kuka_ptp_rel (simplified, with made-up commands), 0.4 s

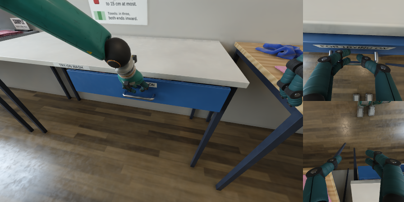R joints 84 66 -79 113 91 -80 -27, 408 -207 933, -1 0 -100, -2 100 0, 58, tips 0 -38 146, 12 37 147, -12 37 147. L joints 80 41 -106 77 -134 40 -3, 603 190 752, 54 1 -84, 1 -100 -1, 14, tips 0 16 145, 12 -15 147, -12 -15 146. Torso joints 489. Base. Head 14 40. Camera 189 21 1056, 74 19 -64, 25 -97 0

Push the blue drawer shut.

R: GRIP(58.5)
L: PTP_REL {A1 0.07, A2 -0.37, A3 0.02, A4 -0.90, A5 0.72, A6 -0.32, A7 -0.74}
L: GRIP(12.7)
